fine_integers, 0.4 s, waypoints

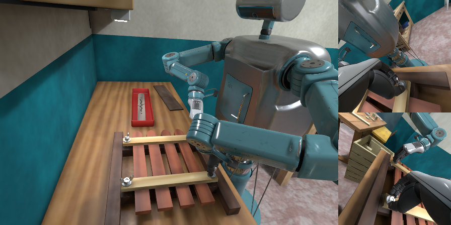R 329 65 89, 0 1 -100, 37 93 1, 18, tips 8 30 124, 21 61 125, 5 65 126. L 346 268 88, 0 -1 -100, 75 66 -1, 16, tips 22 -32 124, 20 -64 125, 4 -61 124. Base. Camera 614 654 520, -24 -85 -47, -97 23 8
32937,6506,8941,-5835,-30864,-95,1808,777,2999,12413,2087,6087,12482,529,6527,12602,34610,26765,8811,-12879,-28654,112,1586,2151,-3167,12407,1999,-6408,12511,442,-6099,12408,0,0,0

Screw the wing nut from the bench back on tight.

33033,6197,8961,443,-31442,43,5940,1519,818,12411,2090,8484,12485,406,8514,12479,34663,26903,8995,-6840,-30708,-5,5840,1501,-739,12396,2102,-8563,12524,439,-8380,12520,-17,-9,0
